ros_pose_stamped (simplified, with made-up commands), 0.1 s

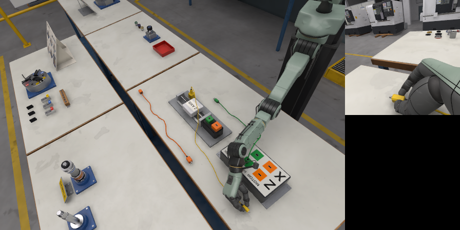R 945 120 886, 13 65 -75, 98 -19 0, 1, tips 20 42 147, 21 72 149, 9 53 76, -13 51 68. Base. Camera 1284 156 1955, -41 -48 -77, -63 76 -14
pose: {position: {x: 0.9448, y: 0.1199, z: 0.8863}, orientation: {x: -0.722, y: -0.594, z: -0.273, w: 0.225}}
gripper: {position: 0.0014}
thumb: {thumb_x: 0.0201, thumb_y: 0.0420, thumb_z: 0.1475}
index: {index_x: 0.0214, index_y: 0.0715, index_z: 0.1490}
middle: {middle_x: 0.0085, middle_y: 0.0534, middle_z: 0.0758}
ring: {ring_x: -0.0133, ring_y: 0.0506, ring_z: 0.0675}
base: {forward: 0.0000, left: 0.0000, turn_left: 0.000}

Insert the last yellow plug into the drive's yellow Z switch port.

pose: {position: {x: 0.9401, y: 0.1157, z: 0.9234}, orientation: {x: -0.731, y: -0.600, z: -0.249, w: 0.209}}
gripper: {position: 0.0000}
thumb: {thumb_x: 0.0211, thumb_y: 0.0460, thumb_z: 0.1465}
index: {index_x: 0.0224, index_y: 0.0665, index_z: 0.1480}
middle: {middle_x: 0.0085, middle_y: 0.0543, middle_z: 0.0752}
ring: {ring_x: -0.0142, ring_y: 0.0523, ring_z: 0.0670}
base: {forward: -0.0001, left: 0.0000, turn_left: 0.000}
